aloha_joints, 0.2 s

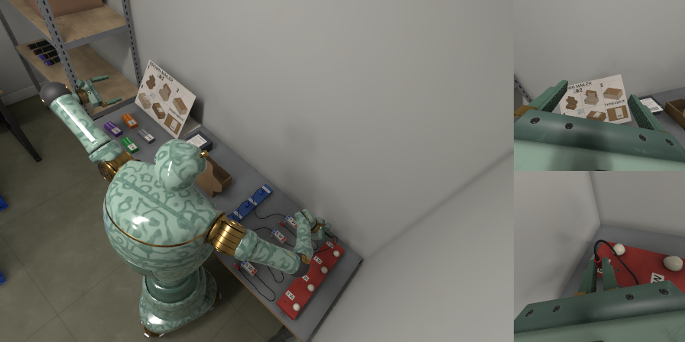R joints 37 60 -54 82 37 -92 -48, 481 -601 96, 28 -76 -59, -94 -34 0, 11. L joints -4 125 -62 87 51 91 169, 392 631 403, 95 -29 -7, -30 -86 -41, 110. Torso joints 388. Base. Camera -329 -389 1394, 58 18 -80, 49 -85 17
[-0.074, 2.175, -1.080, 1.521, 0.883, 1.592, 2.942, 1.00, 0.650, 1.039, -0.949, 1.428, 0.645, -1.601, -0.832, 0.10, 0.388, 0.000, 0.000, 0.000]

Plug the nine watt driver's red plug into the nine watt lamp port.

[-0.074, 2.174, -1.079, 1.520, 0.883, 1.592, 2.943, 1.00, 0.633, 1.020, -0.963, 1.398, 0.609, -1.571, -0.816, 0.00, 0.388, 0.000, 0.000, 0.000]
